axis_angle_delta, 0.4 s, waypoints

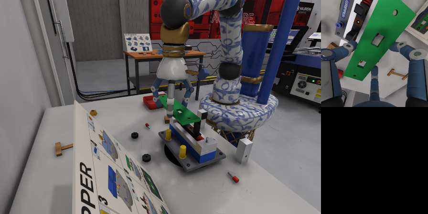R 568 86 172, 0 0 -100, 96 -29 0, 70, tips 0 -46 147, 35 21 147, -35 21 147. Base. Camera 899 411 394, -60 -67 -44, -75 66 2

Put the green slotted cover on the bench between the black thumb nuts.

position: 5.8 -5.7 -4.5; rotation: -0.27 -0.96 -0.10 0.2; gripper: 5.5; thumb: 0.0 1.0 -0.1; index: -0.1 -0.7 -0.1; middle: 0.1 -0.6 -0.1
base: 0.0 0.0 0.0
